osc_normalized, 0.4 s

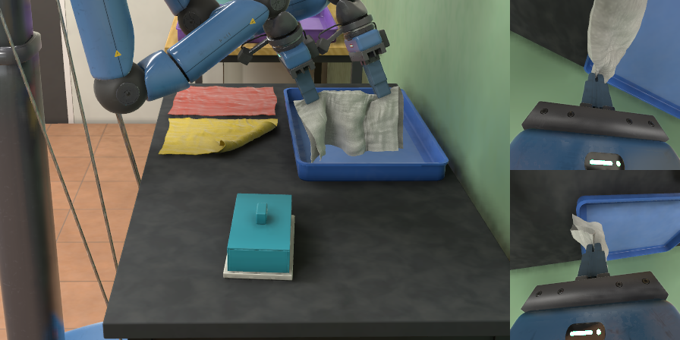R 485 -49 183, 38 20 -90, -22 97 12, 2. L 635 -15 182, 38 -20 -90, -14 95 -26, 3. Base. Camera 330 -1644 673, 3 93 -38, 100 -3 1

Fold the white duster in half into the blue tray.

[0.264, 0.159, -0.176, 0.110, -0.016, -0.245, 1.00, 0.281, -0.003, -0.174, 0.109, -0.111, -0.233, 0.89, 0.000, 0.000, 0.000]
